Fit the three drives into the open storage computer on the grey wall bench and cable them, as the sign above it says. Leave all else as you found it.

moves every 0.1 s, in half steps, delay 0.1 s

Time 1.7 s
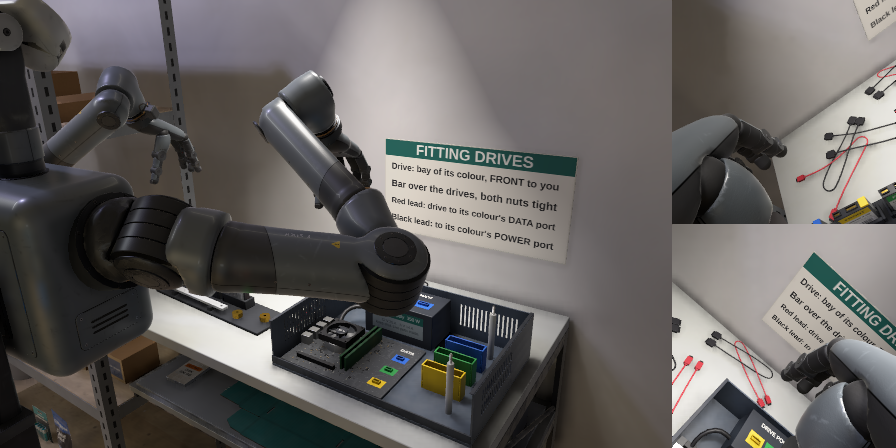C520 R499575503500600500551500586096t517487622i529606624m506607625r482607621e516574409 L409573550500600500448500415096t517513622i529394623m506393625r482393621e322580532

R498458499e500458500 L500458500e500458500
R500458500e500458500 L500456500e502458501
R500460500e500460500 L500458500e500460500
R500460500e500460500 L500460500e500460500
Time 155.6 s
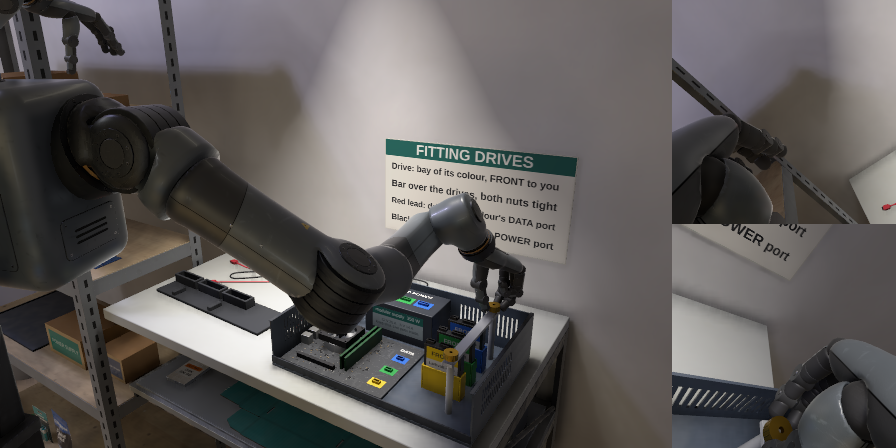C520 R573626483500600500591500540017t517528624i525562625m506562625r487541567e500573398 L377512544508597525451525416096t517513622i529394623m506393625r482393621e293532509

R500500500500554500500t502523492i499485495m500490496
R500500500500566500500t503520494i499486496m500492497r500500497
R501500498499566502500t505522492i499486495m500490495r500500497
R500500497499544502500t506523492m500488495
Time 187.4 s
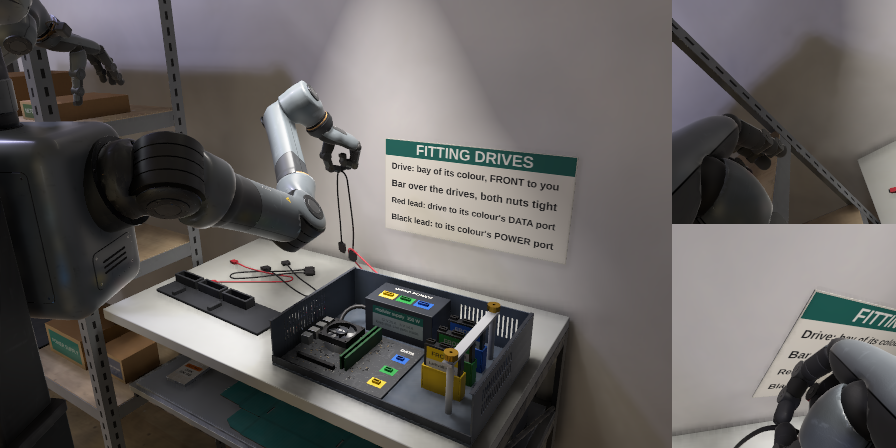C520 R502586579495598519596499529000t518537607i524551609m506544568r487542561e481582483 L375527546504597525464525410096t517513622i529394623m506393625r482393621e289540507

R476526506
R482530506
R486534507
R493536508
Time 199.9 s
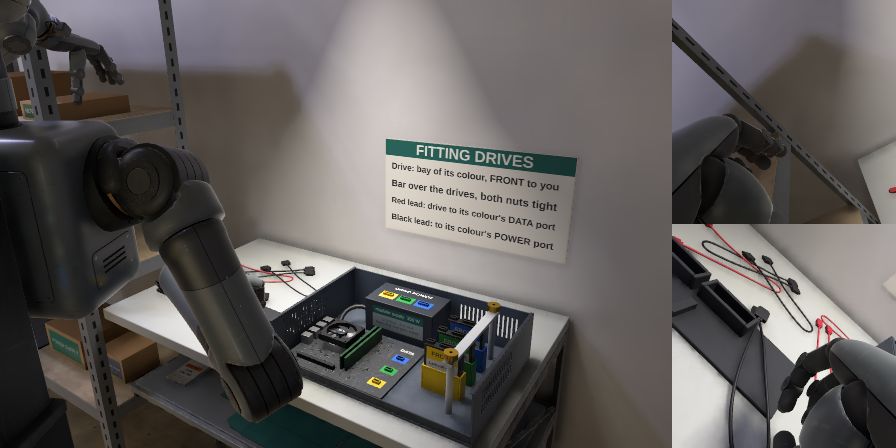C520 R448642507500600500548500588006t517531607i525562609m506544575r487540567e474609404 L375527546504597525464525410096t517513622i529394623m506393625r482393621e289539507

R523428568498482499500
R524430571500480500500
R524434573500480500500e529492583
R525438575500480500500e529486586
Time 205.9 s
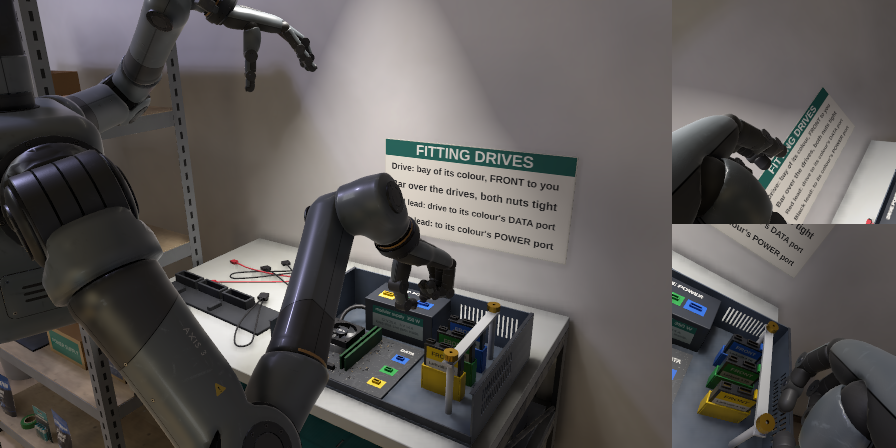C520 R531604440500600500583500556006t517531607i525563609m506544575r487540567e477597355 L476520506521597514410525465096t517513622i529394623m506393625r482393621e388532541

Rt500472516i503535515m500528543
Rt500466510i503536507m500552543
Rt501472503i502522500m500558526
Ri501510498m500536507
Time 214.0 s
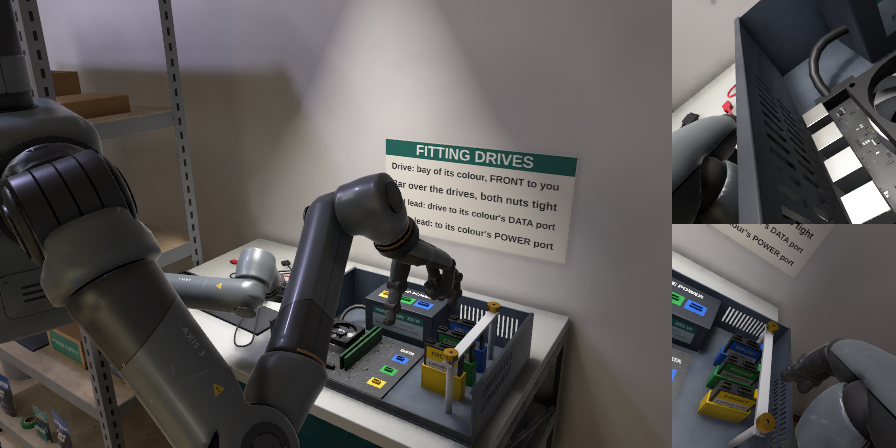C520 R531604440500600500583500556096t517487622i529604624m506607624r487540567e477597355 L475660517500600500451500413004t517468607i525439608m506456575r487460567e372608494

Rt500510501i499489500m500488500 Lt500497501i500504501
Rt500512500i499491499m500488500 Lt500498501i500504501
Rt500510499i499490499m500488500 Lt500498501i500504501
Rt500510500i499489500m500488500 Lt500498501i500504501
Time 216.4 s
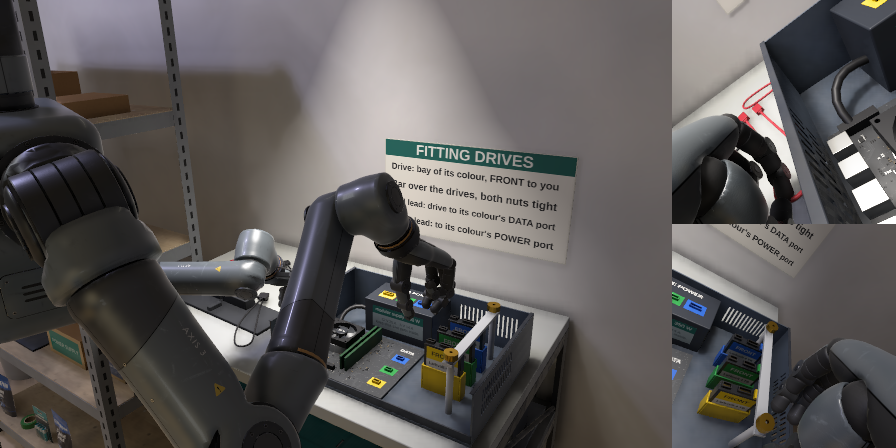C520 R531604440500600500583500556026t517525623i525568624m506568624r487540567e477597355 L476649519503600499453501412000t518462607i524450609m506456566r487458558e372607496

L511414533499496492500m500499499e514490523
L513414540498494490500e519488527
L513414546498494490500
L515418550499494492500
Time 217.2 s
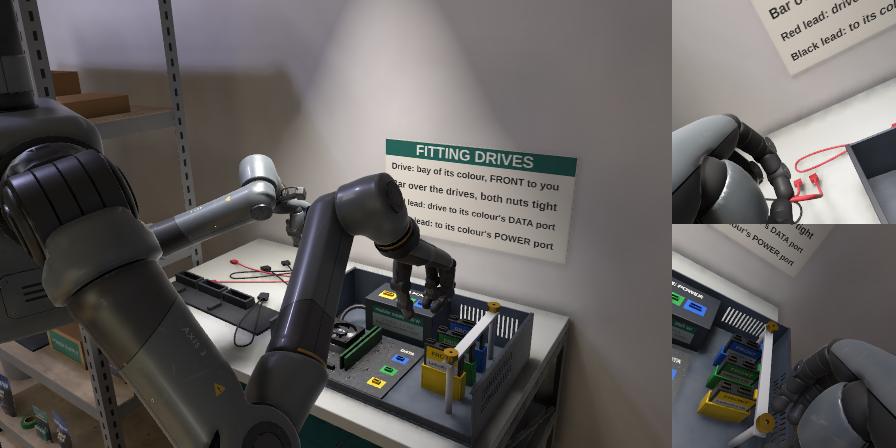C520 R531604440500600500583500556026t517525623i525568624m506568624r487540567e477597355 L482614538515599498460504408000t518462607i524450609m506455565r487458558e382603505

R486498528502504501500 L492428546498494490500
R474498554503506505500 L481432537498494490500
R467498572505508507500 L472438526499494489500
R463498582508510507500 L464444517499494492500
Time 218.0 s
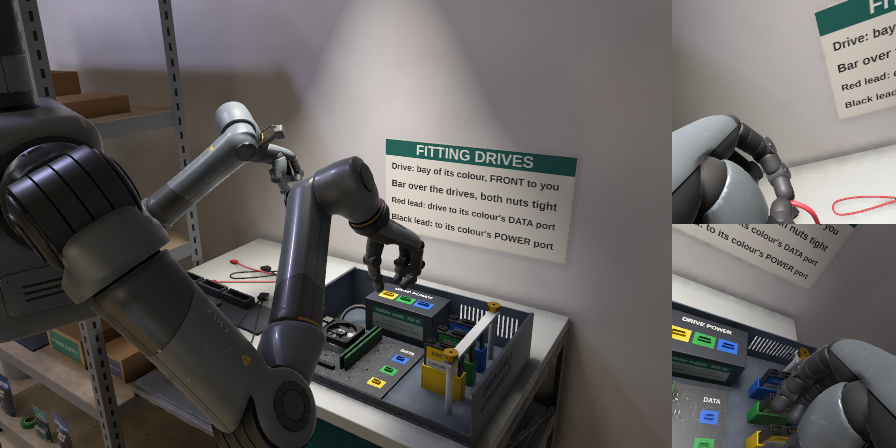C520 R521604465493600506588503547026t517525623i525568624m506568624r487540567e480599375 L474587550529596497469507405000t517462607i524450609m506455565r487458558e383599511

R460498587508508507500 L478486494500498497500
R461498585506508508500 L485492495
R461498585506510508500e498484567
R461496585508510507500e518470555
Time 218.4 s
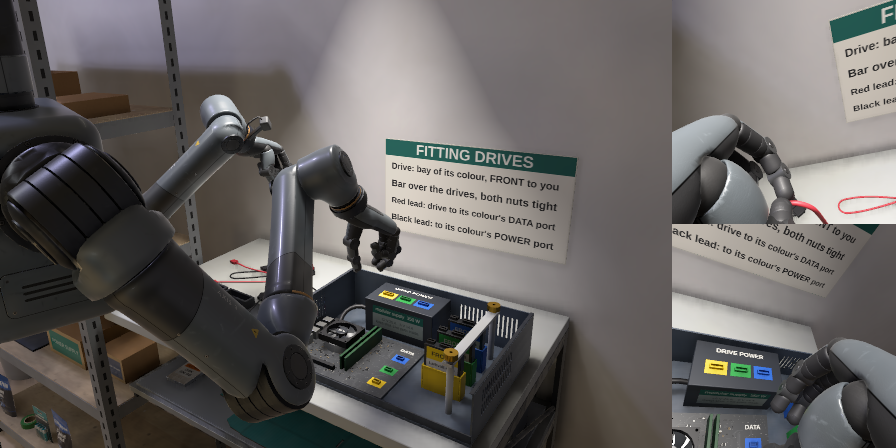C520 R512603484488599511591506541026t517525623i525568624m506568624r487540567e478598391 L469584549532595498470507405000t517462607i524450609m506455565r487458558e380600510

R461496585508510507500e533458547
R462498584508510507500e539450547
R462502584506510508500e535444549
R461506582508510509500e528442550
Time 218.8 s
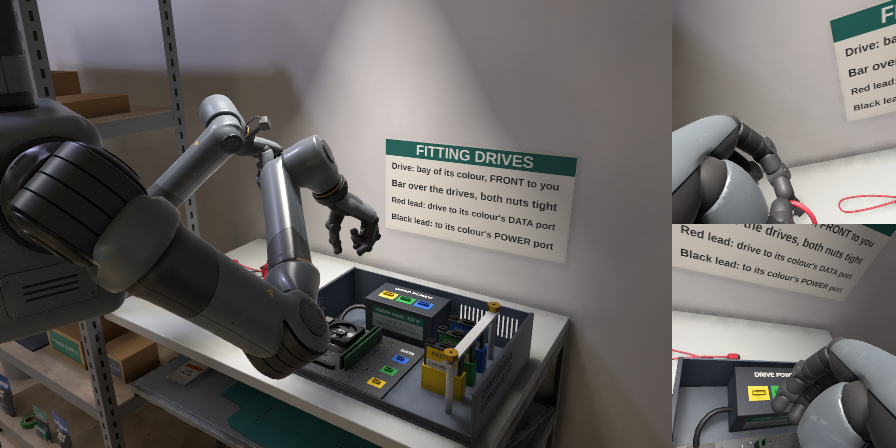C520 R504603503484597517593509535026t517525623i525568624m506568624r487540567e484590403 L468584549531595498470507405000t517462607i524450609m506455565r487458558e380600510

R459514581509510508500e519444548
R457526577509510508500e508452549
R458538570508510507500e487472549
R456550563506510508500e467492548
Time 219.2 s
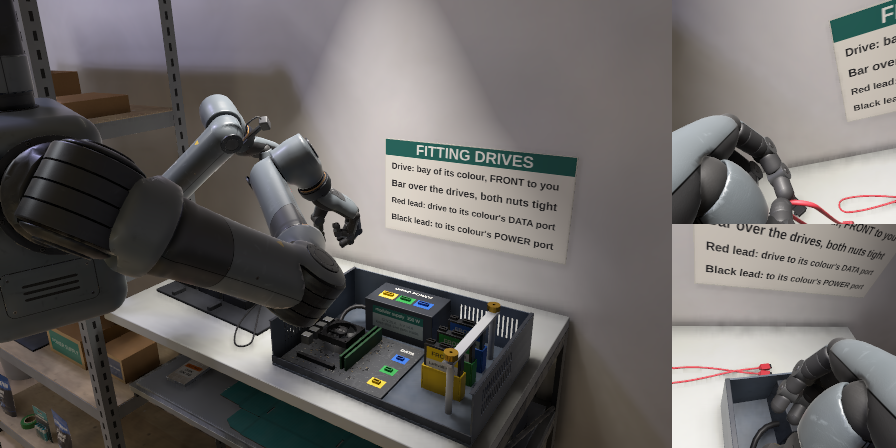C520 R495606520480595523595513528026t517525623i525568624m506568624r487540567e488578414 L468584549531595498470507405000t517462607i524450609m506455565r487458558e380600510

R456560554506508508500
R458570546508508507500
R461576535506508505500
R465576528506506505500e475502520
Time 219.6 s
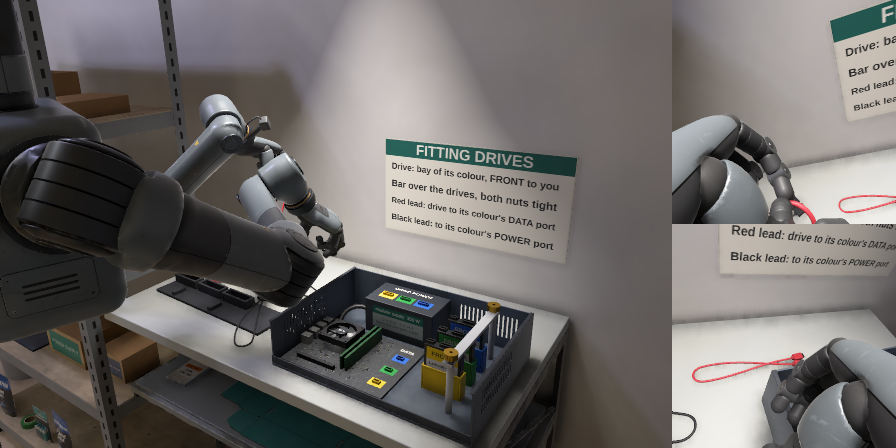C520 R486618533477593528596517522026t517525623i525568624m506568624r487540567e480578423 L468584549531595498470507405000t517462607i524450609m506455565r487458558e380600510

R472564521505504504500e491490516
R481548513505504504500e497488513
R490526505
R497508500
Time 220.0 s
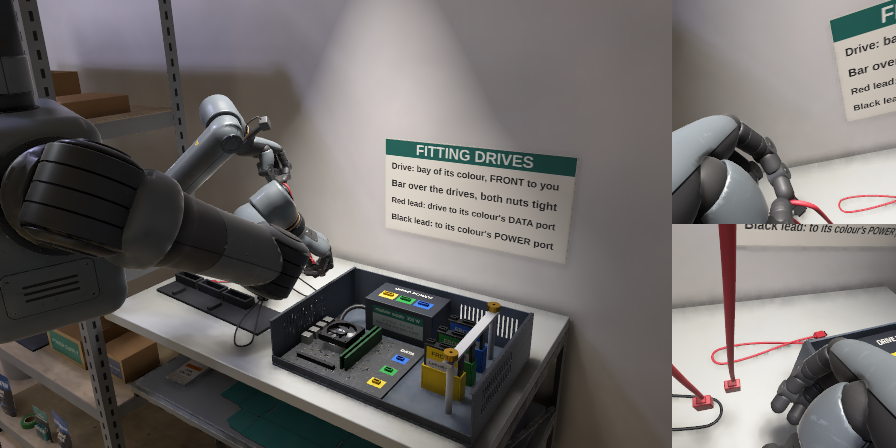C520 R480632538475591532596519519026t517525623i525568624m506568624r487540567e476577428 L469584549531595498470507405000t517462607i524450609m506455565r487458558e380600510

hold
hold
hold
hold
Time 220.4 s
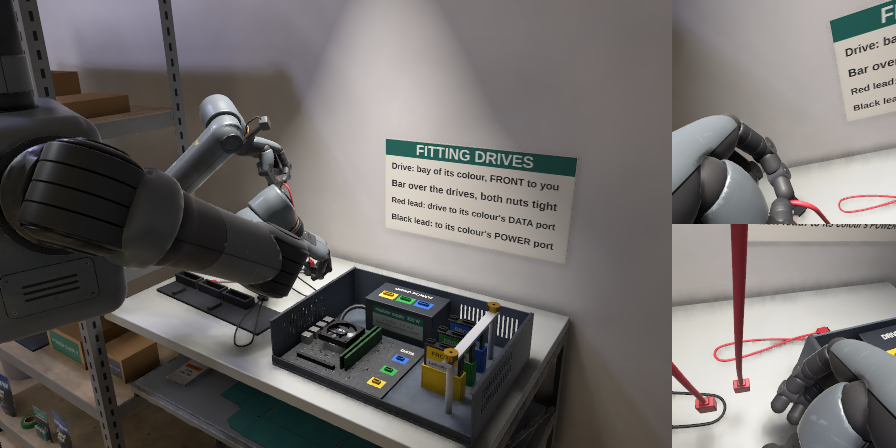C520 R479633538475591532596520519026t517525623i525568624m506568624r487540567e476577428 L468584549531595498470507405000t517462607i524450609m506455565r487458558e380600510

R500500500
R502500501
hold
R500500500
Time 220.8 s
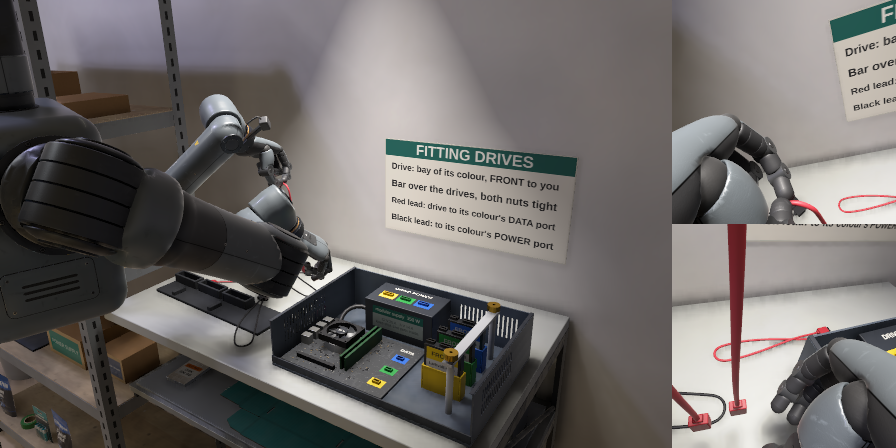C520 R479633539475591532596520519026t517525623i525568624m506568624r487540567e476577428 L468584549531595498470507405000t517462607i524450609m506455565r487458558e380600510

hold
hold
hold
R500500500
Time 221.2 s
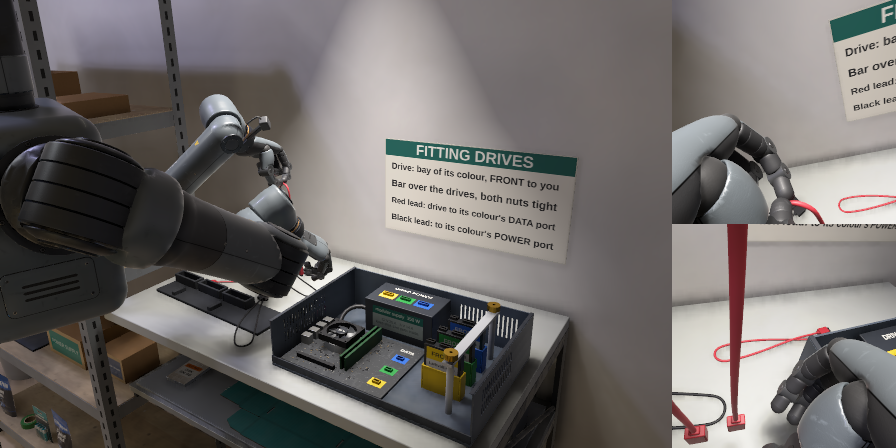C520 R479633539475591532596520519026t517525623i525568624m506568624r487540567e476577428 L468584549531595498470507405000t517462607i524450609m506455565r487458558e380600510

hold
hold
hold
hold
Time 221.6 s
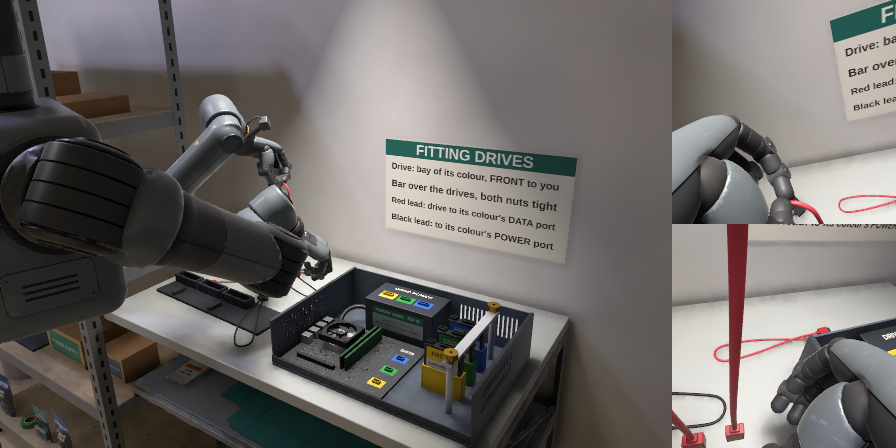C520 R479633539475591532596520519026t517525623i525568624m506568624r487540567e476577428 L468584549531595498470507405000t517462607i524450609m506455565r487458558e380600510

hold
hold
hold
hold
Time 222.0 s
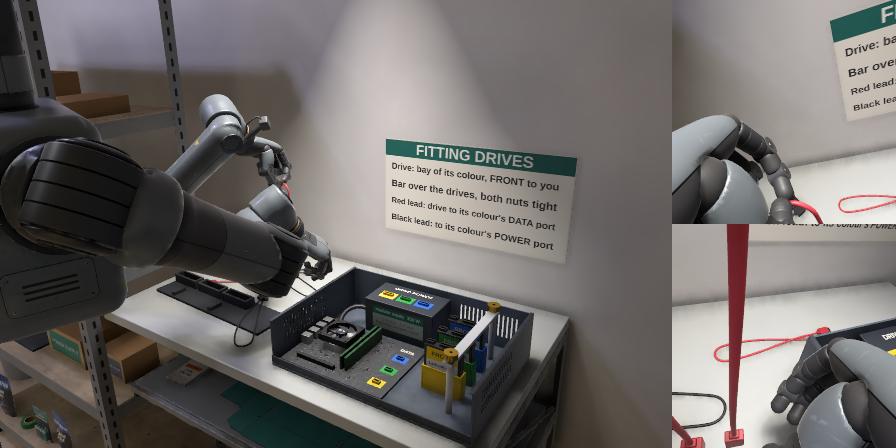C520 R479633539475591532596520519026t517525623i525568624m506568624r487540567e476577428 L468584549531595498470507405000t517462607i524450609m506455565r487458558e380600510

hold
hold
hold
hold
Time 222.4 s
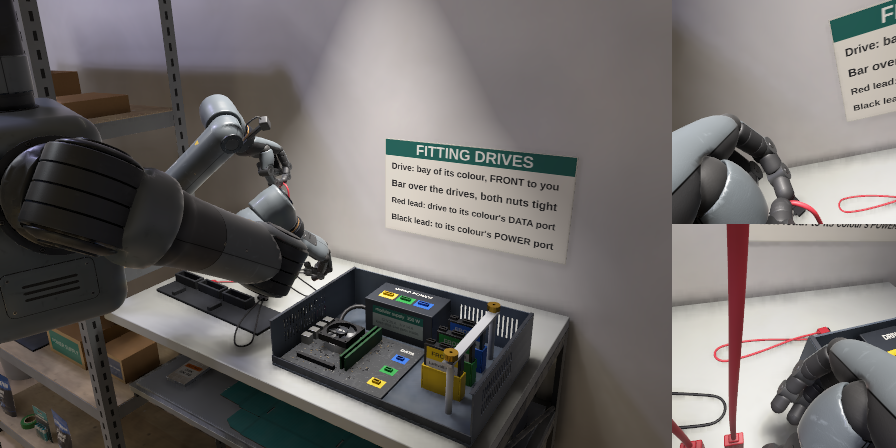C520 R479633539475591532596520519026t517525623i525568624m506568624r487540567e476577428 L468584549531595498470507405000t517462607i524450609m506455565r487458558e380600510

hold
hold
R484498513500496500500e497486513
R471496525499492502500e489472528
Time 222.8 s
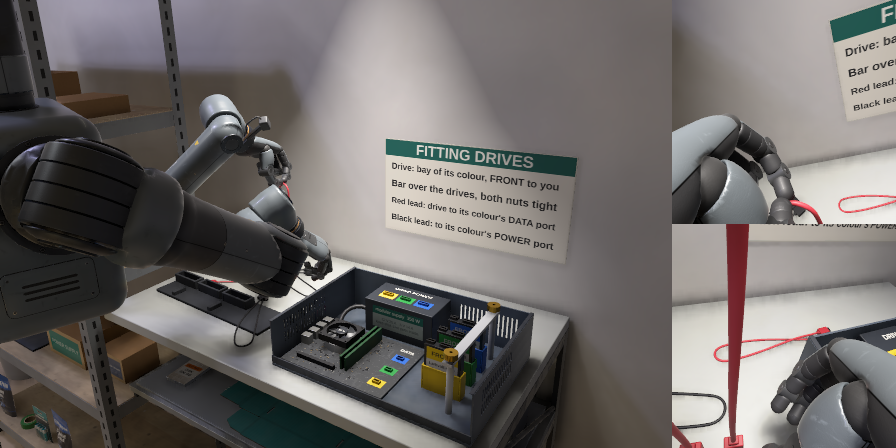C520 R479633539475591532596520519026t517525623i525568624m506568624r487540567e476577428 L468584549531595498470507405000t517462607i524450609m506455565r487458558e380600510

R468494528497492500500e488466532
R475496523497494500500e488470526
R485498514500496500500e493482515
hold
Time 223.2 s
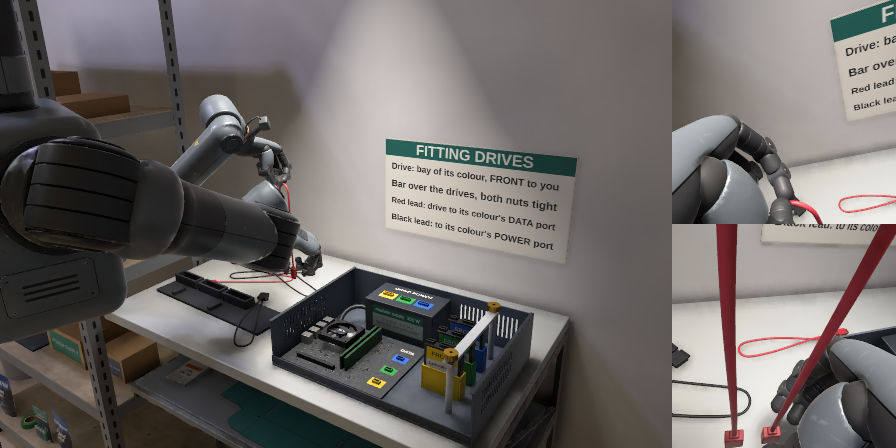C520 R473633544473592530595521524026t517525623i525568624m506568624r487540567e473571434 L468584549531595497470507405000t517462607i524450609m506455565r487458558e380600510

hold
hold
hold
R497502497500504500500t500504500i500497500m500497500
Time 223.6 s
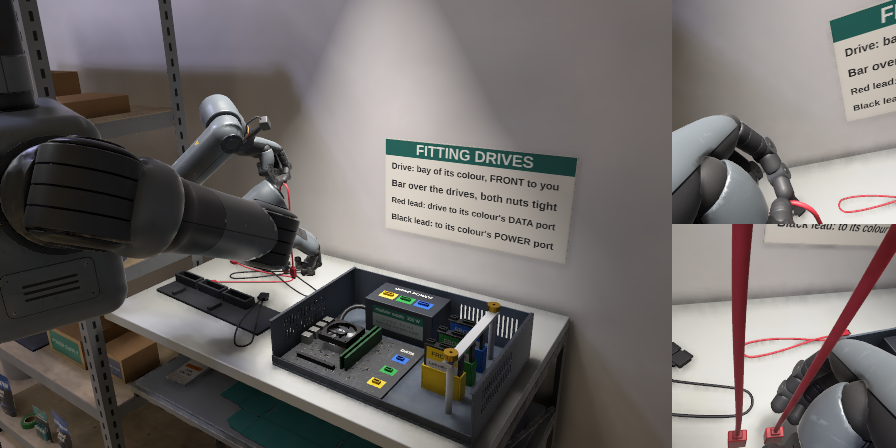C520 R473633544473591530595521524026t517525623i525568624m506568624r487540567e473570434 L468584549531595498470507405000t517462607i524450609m506455565r487458558e380600510

R495504496502508501500t500505500i500496500m500496500e503496503
Ri500496500m500495500
Rt500504500i500496500m500495500
Rt500503500i500496500m500495500
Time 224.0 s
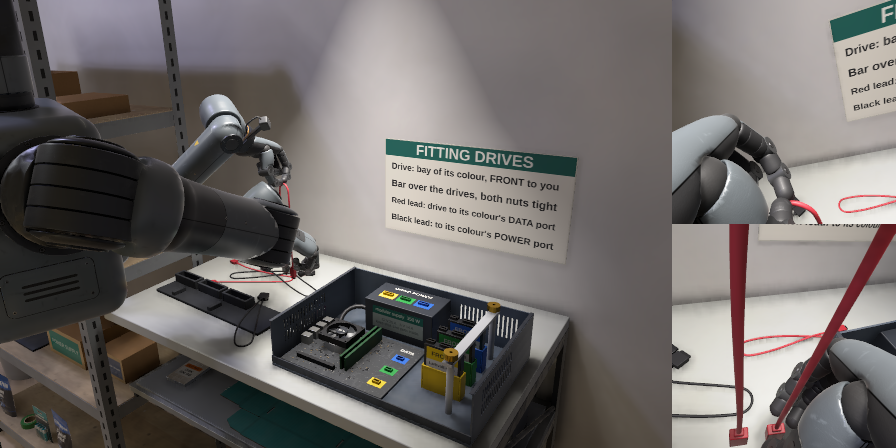C520 R472633544473591531596521521018t517530623i525564624m506564624r487540567e473569434 L468584549531595498470507405000t517462607i524450609m506455565r487458558e380600510

Rt500503500i500496500m500495500
Rt500503500i500496500m500495500
Rt500504500i500496500m500495500
Ri500495500m500495500
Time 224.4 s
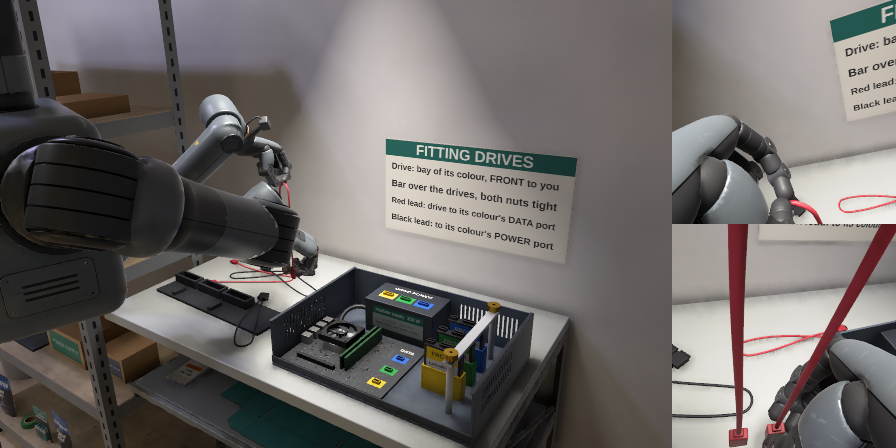C520 R472633544473591531596521521009t517533623i525560625m506558625r487540567e474569434 L468584549531595498470507405000t517462607i524450609m506455565r487458558e380600510

Rt500504500i500495500m500495500
Rt500502500i500497500m500496500
Rt501515495i499493497m500494497r500500498
R503498497t504530486i499485493m500488492r500500497
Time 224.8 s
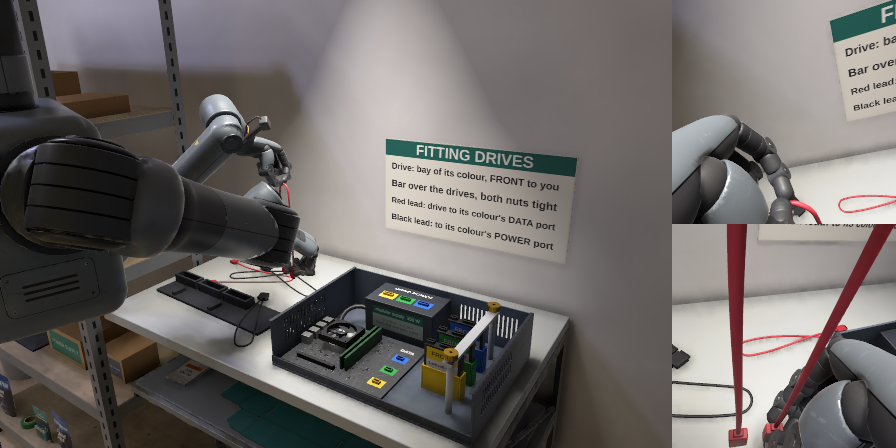C520 R472633544473591531596521521003t517535624i524557625m506552625r487540567e474569434 L468584549531595498470507405000t517462607i524450609m506455565r487458558e380600510

R520494477t506540476i498479489m500484488e537490482 L500498500500510500500
R542490454t507536478i498477488m500488491r500500497e567486463 L500498500500520500500
R560480443501502498500t507534480i498474487m500488492r500500497e574488451 L501498498500526500500
R567470447500504497500t507532482m500488493r500500497 L501500498500530500500
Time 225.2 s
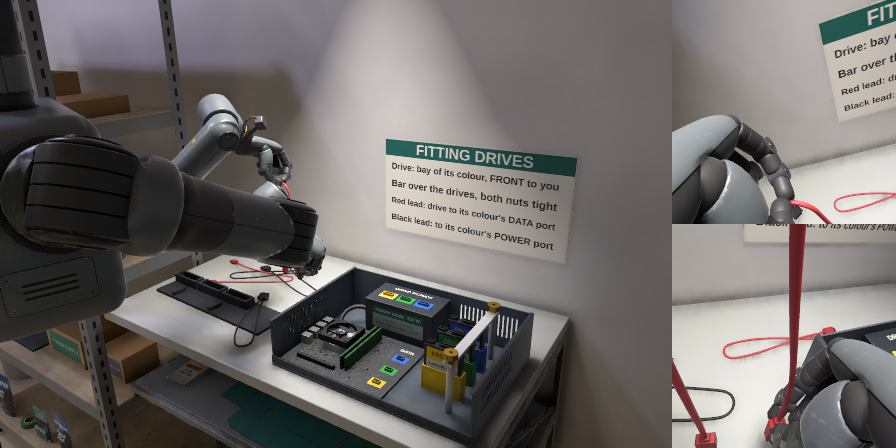C520 R478632538474591531596520521000t516543621i525559625m506547620r487540563e481568430 L468584549531595494461507408000t517462607i524450609m506455565r487458558e379600510

R570452465500508494500i498473487r500500497 L500500500500530500500
R567438484501512493500t507533481m500488493r500500497 L500500503498530499500
R561426497501514490500 L500500503498530499500
R554420499501514490500i498472487m500488493r500501498e519460503 L500500503500530500500
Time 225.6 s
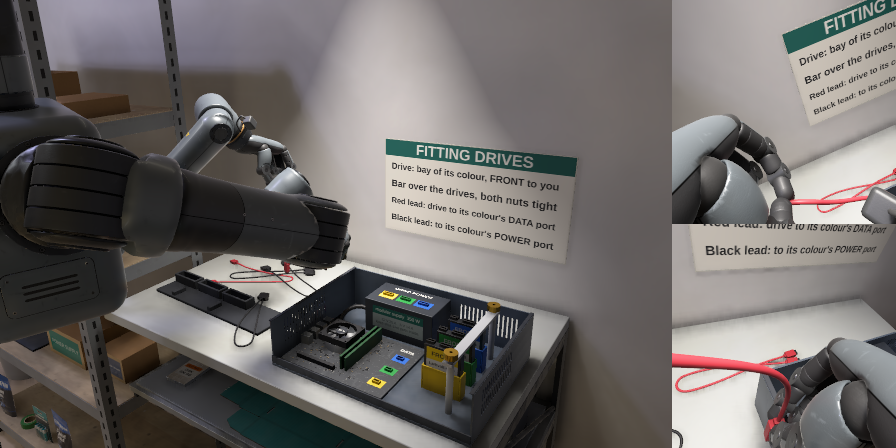C520 R493620531480592534598516514000t516542621i524558625m506546620r487540559e491564422 L469584549529595487442507419000t517462607i524450609m506455565r487458558e376599511

R540414500501514490500e515456507 L500498500500524500500
R524406500501514490500e509454511 L500498500500516500500
R504402501499514492500t507534481i498472486m500487492r500501499 L500498500500508500500
R492402503502514491500t507536479i498474488
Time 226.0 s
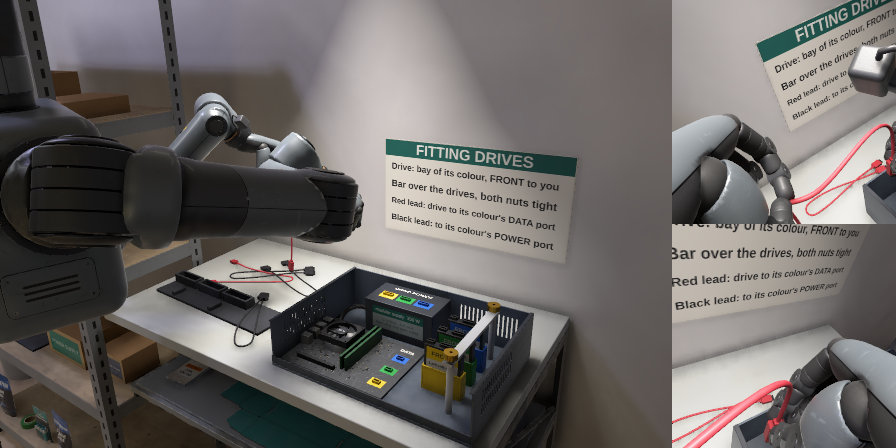C520 R501601531491593536600508504000t516542621i524558626m506545621r487541558e495555423 L469584549526595483430507429000t517462607i524450609m506455565r487458558e375598513

R485402505502512491500
R486402504499512492500t507537478r500501499
R487404502499512492500e489450522
R487410502501512493500e488446524
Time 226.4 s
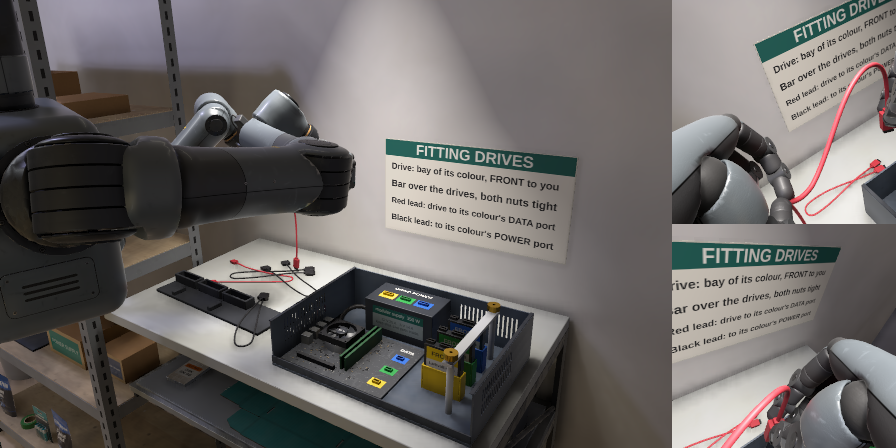C520 R499580532500593537600502494000t516543621i525559626m506545621r486542557e493547427 L469584549526595483429507430000t517462607i524450609m506455565r487458558e375598513

R489426504501510493500e487450518
R490446502500506494500e491452513
R494470500500504497500e496470507
Re500490503
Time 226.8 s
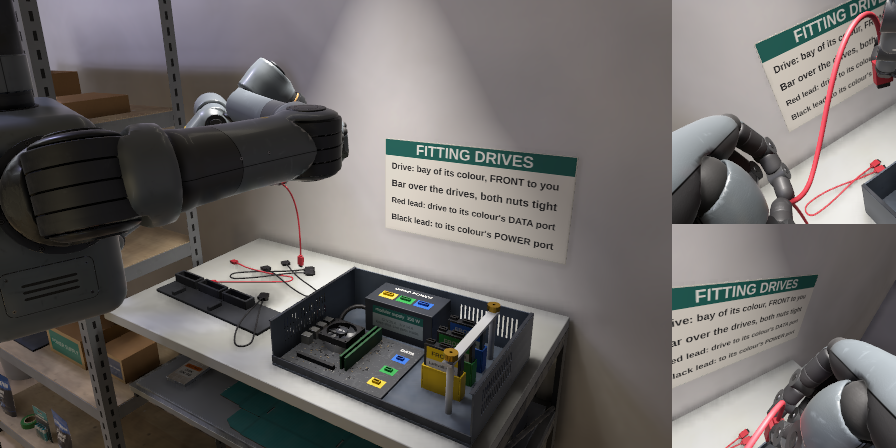C520 R497566533507593537599498488000t516543621i525559626m506545621r486543557e491536431 L469584549527595483429507429000t517462607i524450609m506455565r487458558e375598513

hold
hold
hold
hold
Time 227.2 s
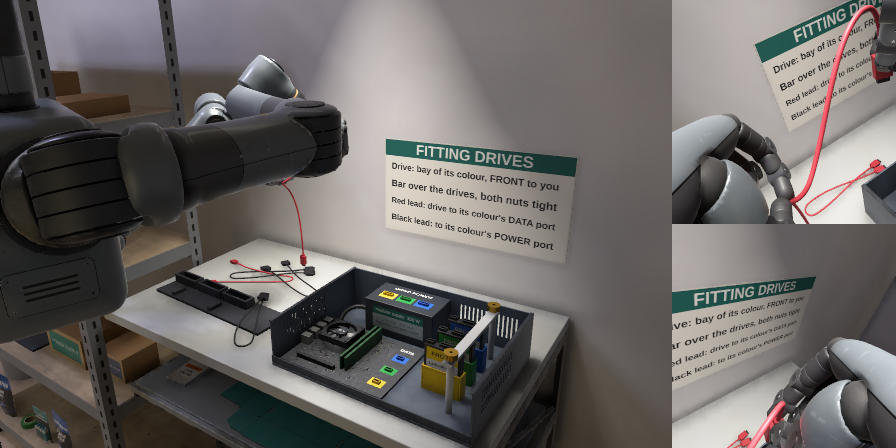C520 R497565533507593537599498487000t516543621i525559626m506545621r486543557e491535431 L469584549526595483429507429000t517462607i524450609m506455565r487458558e375598513

Lt500501504i500496506m500502506
Lt499514513i502477516m500500527r500500501
Lt496535517i504457517m500473553r500501504
Lt500547510i504454508m500446552r500501505
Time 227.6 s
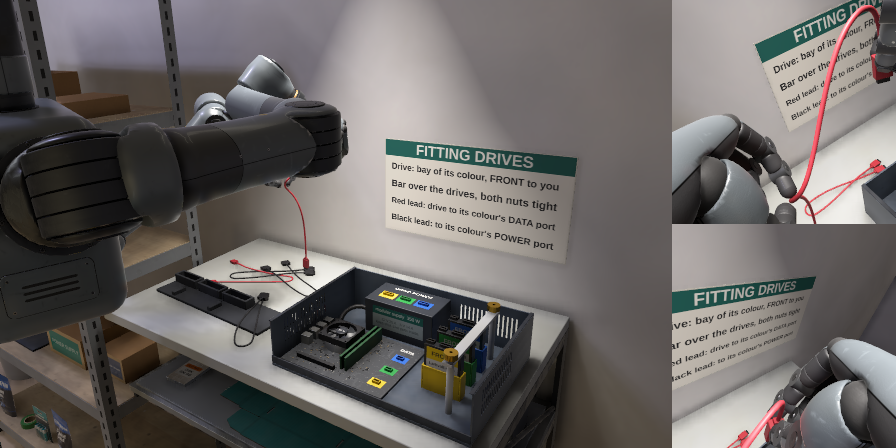C520 R497565533507593537599498487000t516543621i525559626m506545621r486543557e491535431 L469584549526595483429507429005t517469616i525437621m506458581r487458559e375598513

Lt501537502i503469499m500444532r500501506
Lm500463508r500501505
Li501494498m500482499
Lt500503499i500498500m500490499
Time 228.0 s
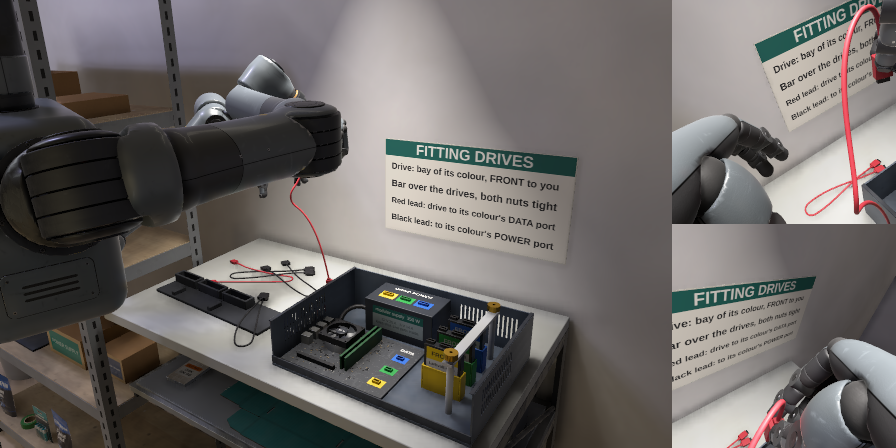C520 R497565533507593537599498487000t516543621i525559626m506545621r486543557e491535431 L469584549526595483429507429095t517511622i529398624m506400625r487460565e375598513

Lm500494500r500500501
Li500499500
L499512502500498500500t500489502i499509501m500508500
L496532507496494502500t500483502i499512501m500512500
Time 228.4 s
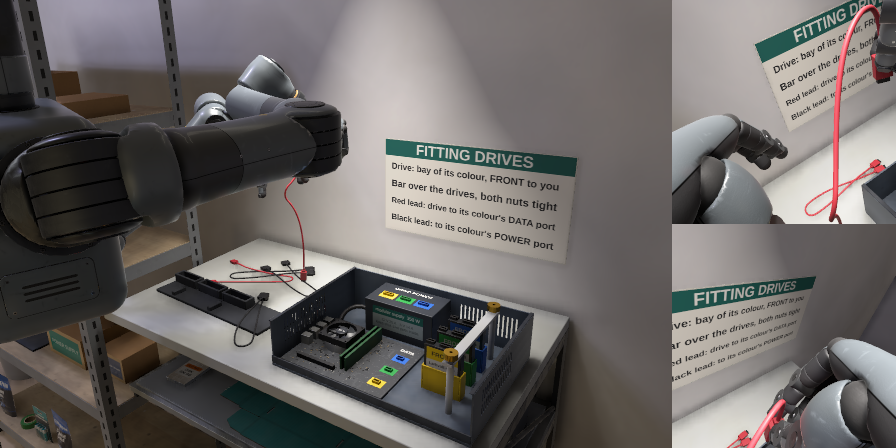C520 R497565533507593537599498487000t516543621i525559626m506545621r486543557e491535431 L469584549527595483430507429096t517511622i529397625m506394625r487460567e375598512

L496546510493490502500t500483501i499512500m500512500
L498554511493488502500t500489500i499510499m500512500
L500560513492486503500t500490500i499510500m500512500
L501562511492486503500t500487500i499512500m500512500
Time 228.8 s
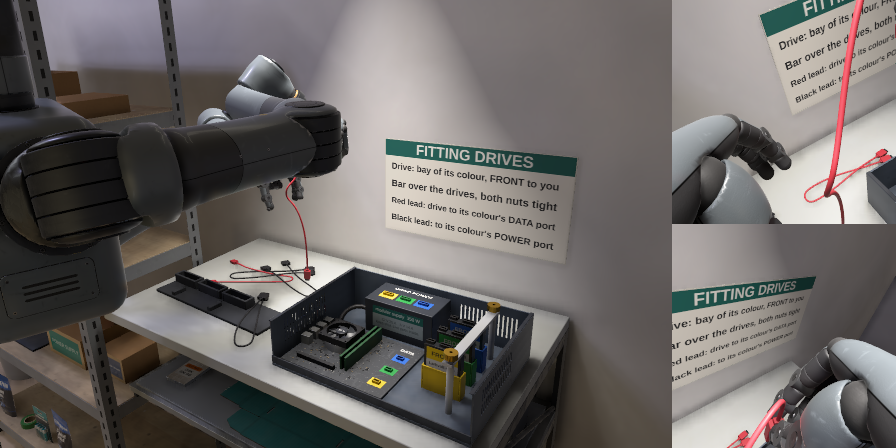C520 R497565533507593537599498487000t516543621i525559626m506545621r486543557e491535431 L468594551526594480435502424067t517494624i527412625m506409625r487460567e373600509

L503564508492486503500t500486500i499512500m500512500
L508566507492486503500t500489500i499511500m500512500
L510566506492486503500t500491500i499511500m500512500
L513566503492486503500t500499500i500505500m500507500
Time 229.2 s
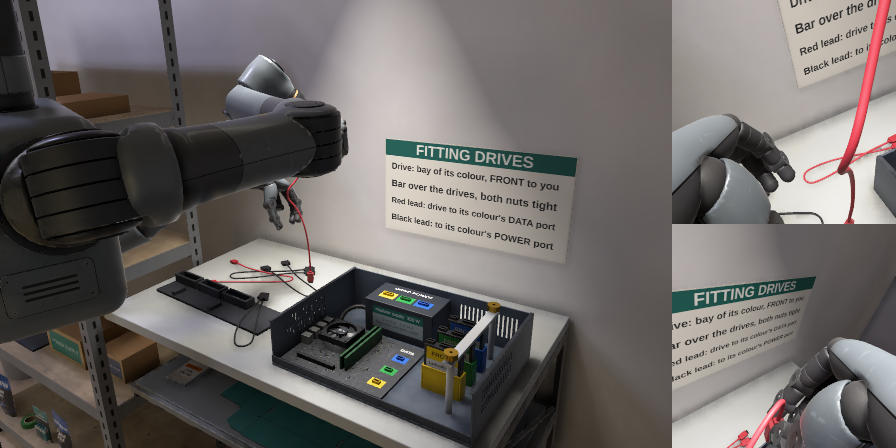C520 R497565533507593537599498487000t516543621i525559626m506545621r486543557e491535431 L469608553526594477443495418038t517479624i526426625m506424625r487460567e373603505

L514564502492486503500t500497500i500505500m500505500
L516562500492486503500t500500499i500502500m500501500e508506488
L517562499492486503500t500495499i500504499m500502499r500500498
L520560496493486502500t500499500i500501500m500501500r500499500
